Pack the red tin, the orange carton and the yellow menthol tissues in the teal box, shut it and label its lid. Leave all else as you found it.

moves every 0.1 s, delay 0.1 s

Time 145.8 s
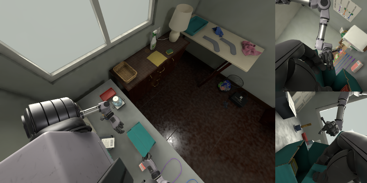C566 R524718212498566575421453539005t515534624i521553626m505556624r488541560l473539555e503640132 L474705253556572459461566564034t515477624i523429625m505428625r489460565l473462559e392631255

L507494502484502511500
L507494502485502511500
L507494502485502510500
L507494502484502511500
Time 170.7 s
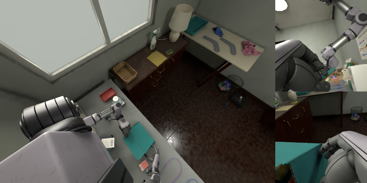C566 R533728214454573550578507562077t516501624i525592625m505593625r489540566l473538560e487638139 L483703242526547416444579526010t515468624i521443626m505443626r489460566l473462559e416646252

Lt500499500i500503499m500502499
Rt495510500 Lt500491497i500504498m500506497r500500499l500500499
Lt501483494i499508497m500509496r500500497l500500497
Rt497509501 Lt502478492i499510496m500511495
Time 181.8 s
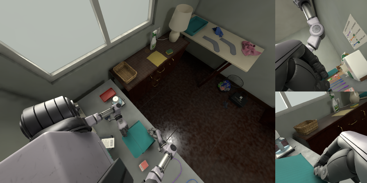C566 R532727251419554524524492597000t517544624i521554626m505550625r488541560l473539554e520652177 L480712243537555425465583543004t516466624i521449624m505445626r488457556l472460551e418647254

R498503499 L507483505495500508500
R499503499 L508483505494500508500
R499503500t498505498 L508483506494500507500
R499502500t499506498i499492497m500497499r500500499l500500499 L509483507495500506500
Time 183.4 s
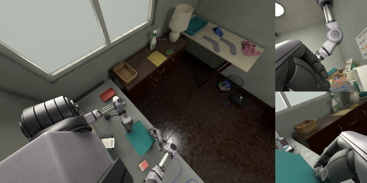C566 R533727252419554524524493597000t516544623i521554626m505549624r488541559l473539553e521652178 L488696250528549418450581531004t516466624i521448624m505447626r488457556l472460551e416646257

R498492498500499500500 Lt501479492
Rt499501499 L500500499
R499500500l500499500
R499504499
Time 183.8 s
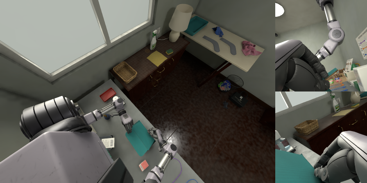C566 R532725251419554523523493597000t515543623i521553626m505549624r488541560l473539554e519652177 L489696250529549418450581531003t516465624i521449625m505446626r488457556l472460551e417646257

R499506498
R498507498 L499500500501500501500
R497507497t500507497i499493497m500496498r500500501 L499500500502500500500
R497505497t501514494i499489496m500492497r500500499l500501499 L499502499505500496500
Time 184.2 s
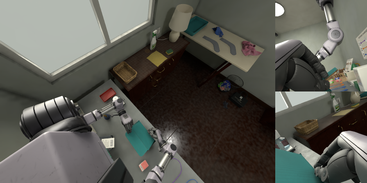C566 R532727251419554524523492597000t516545622i521554626m505549624r488541560l473538554e520652177 L488696250529549418450581531003t516465624i521449625m505446626r488457556l472460551e416646257

R497504498t500515493i499487495m500491496r500501498l500501498 L498504498508500492500
Rt500510496i499490496m500493497 L498504497511500489500
R498502499t500505499i499493498m500497499 L499504498512500487500
Rt500502500i500494498m500499500r500500501l500500501 L500505498512501486500
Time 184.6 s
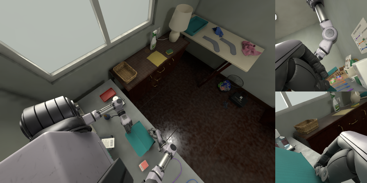C566 R532728251419554524523492597000t516546622i521554626m505547624r488542558l472539553e521652178 L488697249535554424460582540003t516465624i521448625m505446626r488457556l472460551e415645256

Rm500499499r500499502l500499502 L500505498513501486500
Rt500504499i499492497 L500506498513500486500
Rt500505498i499491497m500498498l500500501 L500507498513500486500
Rt500507498i499490496m500497498 L501507498513500486500
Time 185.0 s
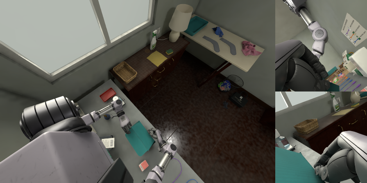C566 R532728251419554524523492597000t516546622i521555626m505548624r488541560l473538554e521652178 L488700249546558433477581554003t516465624i521448625m505446626r488457556l472460551e413645254

Rt500508497i499489496m500496498r500500499 L501507498512500486500
Rt500509497i499489496l500500499 L501507499512500487500
Rt500505498i499491497m500497499r500501498l500501498 L502507500511500488500
Rt499498500i500494498m500501500r500501498 L502505500508499492500
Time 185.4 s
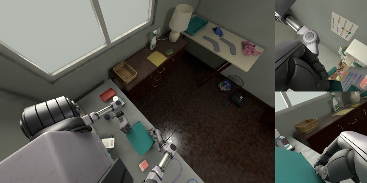C566 R532728251419554524523492597000t516547622i521555627m505548624r488541559l473539554e521652178 L488702249557559443492574567003t516465624i521448625m505446626r488457556l472460551e412644253

Rt499497500r500501499 L502503500504499497500
Ri500494498r500500501l500499501
Rm500499500r500499502
Ri500495498 L502501500502500500500
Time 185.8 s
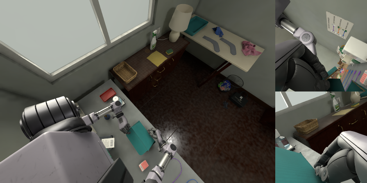C566 R532728251419554524523492597000t516546622i521555626m505549624r488542559l473539553e521652178 L488703249560558445495571570003t516465624i521448625m505446626r488457556l472460551e412644252

Rt499505498i499492498m500496499l500500501 L503503500505500495500
Rt500512494i499488495m500493496l500501500 L503505500509499490500
Rt501514493i499487495m500492496r500501498l500501499 L503507500511499488500
Rt500510495i499490496m500494497r500501497l500501498 L503507500512499488500
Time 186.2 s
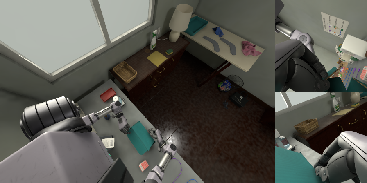C566 R532728251419554524523492597000t516547621i521554626m505548624r488541560l472539554e521652178 L488704249566557450502565576003t516465624i521448625m505446626r488457556l472460551e412644252

Rt500504498i499493497m500497498 L504507501511499488500
Rt499500500i500495498m500499499r500500501 L504506502511499488500
Ri499494498l500499502 L505506502511500488500
Rt500501501m500499500r500499503 L505506502510500489500
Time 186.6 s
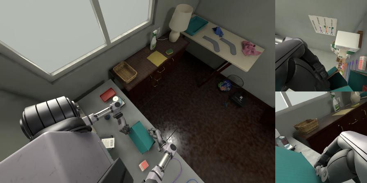C566 R532728251419554524523492597000t516547621i521555626m505548624r488542558l472540552e521652178 L489707250575551458512552585003t516465624i521448625m505446626r488457556l472460551e411644251

Rt500502500i499492497m500498499l500499502 L506505503509499490500
Rt500504499i499491497m500497499 L506504503509499491500
Rt500504499i499490497m500496498 L507504503507499493500
Rt500501501i499492498m500497499 L507503502505499495500
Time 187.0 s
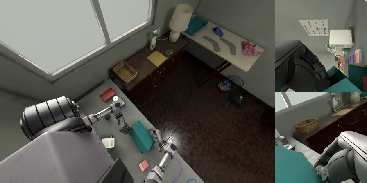C566 R532728251419554524523492597000t516548621i521555627m505549625r488541560l473539555e521652178 L490708251581545463519540590003t517465624i521447625m505446626r488457556l472460551e411643250

L507503502
Ri499491497r500500501l500500501
hold
hold
L506499501497499505500
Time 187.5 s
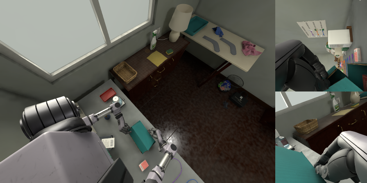C566 R533728251419554524523492597000t516548622i521556627m505549625r489541561l473539555e521652178 L490708251582544463521537590003t517465624i521447625m505446626r488457556l472460551e412644251

L505497500493500511500t499480492i499510496
L503496498490500514500
Ri499491497m500498499r500500501 L500496496489500515500
L498496496488499516500
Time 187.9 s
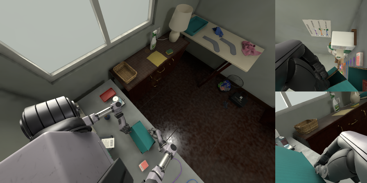C566 R532728251419554524523492597000t516548623i521556627m505549625r489541561l473539556e521652178 L490707251576549458517548586003t516465624i521448625m505445626r488457556l472460551e413644251

Rt500502499m500498498 L497496497488499516500t500485495i499507497m500507497
Rt500503499i499490497m500497498r500500499 L497496496488499516500t500495498i500502499m500502499
Rt500504498i499489496m500496498 L498495497488499516500t500501500i500499500m500499500
Rt500506498i499488496m500495498r500500498l500500499 L498495498488499516500
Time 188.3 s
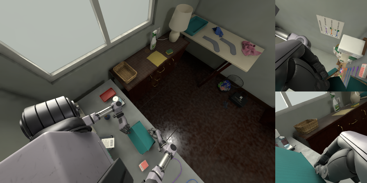C566 R532728251419554524523492597000t516548622i521556627m505549625r489541562l473539556e521652178 L489706249565556448504565576004t516466624i521448625m505446626r488457556l472460551e413645252

Rt500503499i499490497m500497499r500501497l500500498 L498495498488500516500i500499500m500498500
Rt499497501i499494498m500501500 L499495498488500516500t500501500i500499500
Rt499496500i500494498r500500499 L499494499489500515500t500503500i500497500m500497500
Ri500495498r500499503l500500501 L498495501490500514500t500507500i501490500m500492500r500501503l500501502
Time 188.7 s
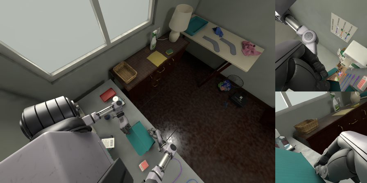C566 R532728251419554524523492597000t516547623i521555627m505549625r488542559l473539554e521652178 L487703248552559438488576563007t516467624i521446625m505444625r488457556l472460551e414645253

Rt499500499l500500502 L496496504491500511500t500509500i502484500m500489500r500501505l500501504
L491497511494500507500t500509500i502483500m500489500r500501505l500501504
Rt499500500i500498499 L486499518497499504500t499500500i500497500m500499500r500501505l500501505
Rr500500499 L486498518498496505500t499501500i500501500m500499500r500501504l500501504
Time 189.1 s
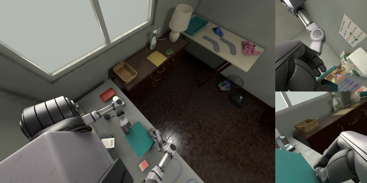C566 R532728251419554523523493597000t516544622i521553626m505549624r489541561l473539555e521652178 L485702250543558431476581553029t516476624i523430625m505433625r488458561l473461554e414645256

Rl500500499 L491496512497493507500t500504500i500499500m500496500r500501504l500501503
Rt499500499i500499499 L496495505495490510500t500508500i501493500m500491500r500501502l500501502
Rt499499499 L500495501494488512500t500510500i501490500m500490500
L502494499494487513500t500511500i501490500m500489500
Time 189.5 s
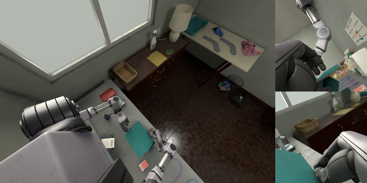C566 R532728251419554523523493597000t516544622i521553626m505549624r489541560l473539555e521652178 L481700255543559432463580547037t515480624i523428625m505428625r489460566l473462559e407642261

L503494499494488513500t500510500i501490500m500490500
Rt499500500 L504494500493488513500t500506500
Ri500501500 L504494501492487513500t500502500
Rt499500500 L504495501492488513500
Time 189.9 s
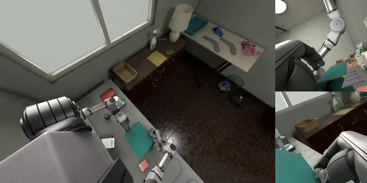C566 R532728251419554523523493597000t515542622i521551626m505549624r489541560l473539555e521652178 L483698256543561434441575531061t515492624i524416625m505416625r489460566l473463559e400638259

L504495500492488513500
L505496500493488514500
L504496499493488513500
L505496498493489513500
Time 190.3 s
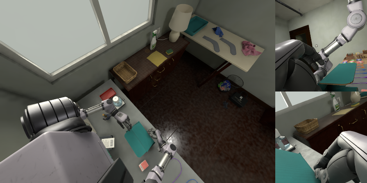C566 R532728250419554523523493597000t515542622i521551626m505549624r489541560l473539555e521652178 L484696256542562434424564511062t515492624i524415625m505415625r489460566l473463559e395634256

L505496495493489513500
Rt499499499i500502500 L506494493493488513500
L506493490492487513500
L508491488492487512500
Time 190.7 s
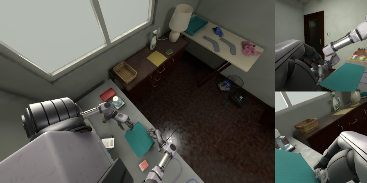C566 R532728250419554523523493597000t515542622i521551626m505549624r489541560l473539555e521652178 L487694254541563434413549492062t515492624i524415625m505415625r489460566l473463559e391631250

Rt499500500 L510490486492487511500
Rm500499500 L514494485493487511500
L517500485493487511500
L513502490496491507500
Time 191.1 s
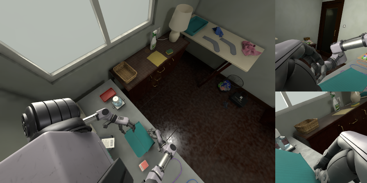C566 R531728251419554523523493597000t515541621i521551626m505549624r489541560l473539555e521652178 L491691249543562434410531470062t515492624i524415625m505415625r489460566l473463559e392628235

Rt499501500i500502500
hold
L500500500
hold
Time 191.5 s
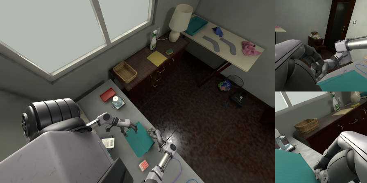C566 R532728251419554523523493597000t514541621i521551626m505549625r489541560l473539555e521652178 L494691247545562435411525462062t515492624i524415625m505415625r489460566l473463559e397628226

R499500501 L500501500
R497499506 L498507499
R494498511 L497513498501501498500
R491499514 L497515497502501497500
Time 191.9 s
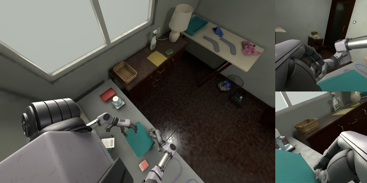C566 R531728251419554523523493597000t514541622i521551626m505549625r489541560l473539555e520652178 L494692247545562435411525462062t515492624i524415625m505415625r489460566l473463559e397628226

R490500513 L496517496502500498500
R492502508 L492521492502500497500
R495502503 L488526489503501496500
R497501500 L491527492505501494500
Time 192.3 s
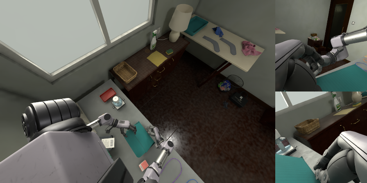C566 R527728256419554523523493597000t514541622i521551626m505549625r489541560l473539555e518651182 L492699244547562437412529464062t515492624i524415625m505415625r489460566l473463559e398630228

Ri500502500 L497524498507500492500
L502519503507500491500
Rt501514495i500495497m500493496 L504515506506500493500t499497500i500503500m500502500
Rt503527486i499487493m500487491 L506511507504500495500t499493500i499506500m500505500
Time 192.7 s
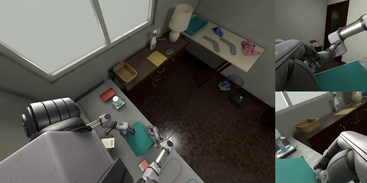C566 R527728256419554523523493597000t514542621i521551626m505549625r489541560l473539555e518651182 L490709243553562442415541467063t516493624i524415625m505415625r489460566l473463559e400633232

Rt504530483i499486492m500485490r500501497l500501498 L507509507503501496500m500505500
Rt503521489i499490495m500490494 L507507507503502496500i500505500m500505500
R501500501t501511494i500494497m500494496l500501498 L506505506504501495500t498495500i500505500m500505500
Ri499493497r500501498l500501498 L503503504505501494500t498495500m500504500
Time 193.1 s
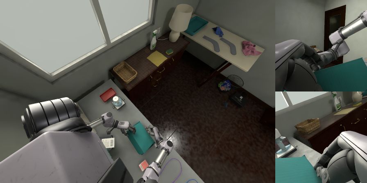C566 R527729256419554523523493597000t514546620i521551625m505548624r488542558l472539553e518651182 L493713246556562445418548470054t517489624i523421625m505420625r489460566l473463559e403637236

Rt503521489i499486494m500488493r500501498l500501498 L502502504505501494500t498495500m500503500
Rt504525487i499483492m500486492r500501498 L502501503503501496500m500500499
Rt504525488m500485492 Lt498493499i500503500m500504499
Rt504521491i499485494m500487494r500500501 Lt499478496i499510498m500510497r500500498l500500498
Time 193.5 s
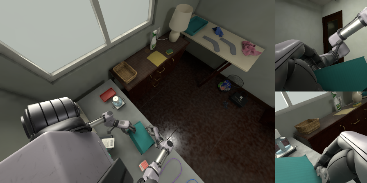C566 R527728256419554524523493597000t514547620i521552625m505549624r488543556l472541551e518651182 L494714248560561448421556474048t517488625i523424625m505423625r489460566l473463559e405638239

Rt503516494i499487495m500490495l500499501 Lt501466492i499515497m500516496r500500497
Rt502511496i499489496m500492496r500499502l500499502 Lt501471493r500500497l500500497
Rt502510496i499490496m500494496r500499502l500499502 Lt500482495i499511498m500514496r500500497
Rt502512496i499489496m500493496r500499502l500499502 Lt498494499i499507499m500511498r500500497l500500498
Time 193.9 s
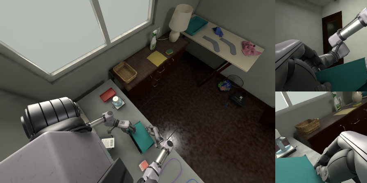C566 R527728256419554524523493597000t515548621i521553626m505549625r488543557l472540552e518651182 L494714248560560448421556475023t518470622i522433624m505430624r489460563l473463557e405638239

Rt502513495i499488495m500492495r500499502 L499501500500500500500t499499500i500504500m500508499r500500497l500500498
Rt503514495i499486495m500491495 Lt499501500i500501500m500505499r500499497l500500498
Rt503515493i499485494 Lt499500500m500504499r500499497l500499498
Rt503516493m500490494 Lt498501500i500499500m500503499l500499498
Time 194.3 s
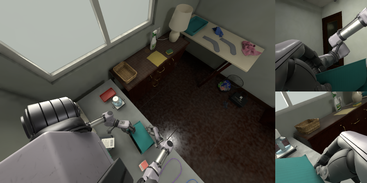C566 R527728256419554523523493597000t515548622i521554626m505550625r488541559l473539554e518651182 L494714248560560448422557475025t517474623i522435624m505432625r489460559l473463554e405638239

Rt501506497i499490496m500495497r500501497l500501498 Lt498502501i500498501m500502500r500499499
Rt500498500i500495498m500499499 Lt498502501m500501500r500499501l500499500
Rt500496501i500496499m500499500r500501498 Lt498502501i500498501r500500502l500500501
Rt500497501r500500501l500500501 Lm500499500r500501503l500500502
